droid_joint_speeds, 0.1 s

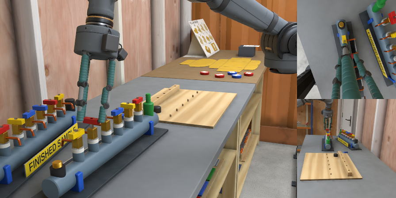R joints -9 -26 51 50 -7 81 -112, 611 396 154, 1 32 -95, 87 47 17, 46. Torso joints 732. Base. Camera 176 1028 397, 39 -88 -27, -92 -40 -2

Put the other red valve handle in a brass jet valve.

[0.04, -0.06, 0.04, 0.07, 0.06, -0.14, 0.03, 0.71, -0.001, 0.000, 0.000, 0.00]
